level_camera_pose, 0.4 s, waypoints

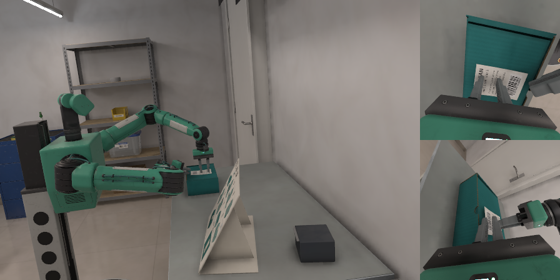R -172 538 1789, 57 27 77, 38 -92 4, 10. L -79 549 1810, 0 100 0, -100 0 -7, 29. Base. Camera 647, -2 21 98, 100 9 0
R457635697557527577538408504010 L480637703500600500400500493029 B500500500

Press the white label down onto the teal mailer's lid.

R448632697557526578537407504010 L480635703499600499400499493029
